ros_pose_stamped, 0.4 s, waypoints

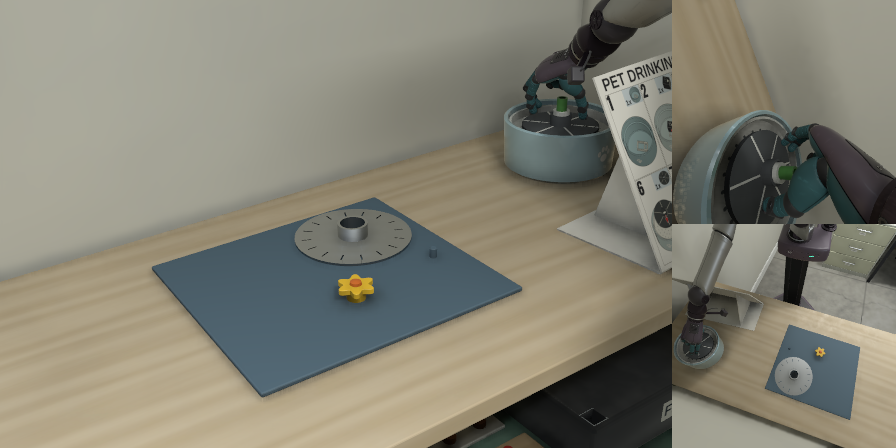R 722 -362 112, 10 -41 -91, 97 24 0, 78, tips 15 1 124, 24 95 125, 6 93 126, -10 40 65, -21 39 59. Base. Camera -167 859 636, 71 -54 -45, -63 -78 -5
pose: {position: {x: 0.7216, y: -0.3617, z: 0.1117}, orientation: {x: 0.603, y: 0.767, z: -0.135, w: 0.171}}
gripper: {position: 0.0778}
thumb: {thumb_x: 0.0150, thumb_y: 0.0012, thumb_z: 0.1243}
index: {index_x: 0.0237, index_y: 0.0949, index_z: 0.1253}
middle: {middle_x: 0.0061, middle_y: 0.0930, middle_z: 0.1256}
ring: {ring_x: -0.0097, ring_y: 0.0399, ring_z: 0.0647}
little: {little_x: -0.0213, little_y: 0.0387, little_z: 0.0593}
base: {forward: 0.0000, left: 0.0000, turn_left: 0.000}

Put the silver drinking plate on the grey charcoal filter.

pose: {position: {x: 0.7311, y: -0.2009, z: 0.1280}, orientation: {x: 0.463, y: 0.857, z: -0.105, w: 0.199}}
gripper: {position: 0.0812}
thumb: {thumb_x: 0.0152, thumb_y: -0.0011, thumb_z: 0.1241}
index: {index_x: 0.0236, index_y: 0.0951, index_z: 0.1253}
middle: {middle_x: 0.0060, middle_y: 0.0949, middle_z: 0.1254}
ring: {ring_x: -0.0098, ring_y: 0.0399, ring_z: 0.0658}
little: {little_x: -0.0209, little_y: 0.0387, little_z: 0.0593}
base: {forward: 0.0000, left: -0.0002, turn_left: 0.000}
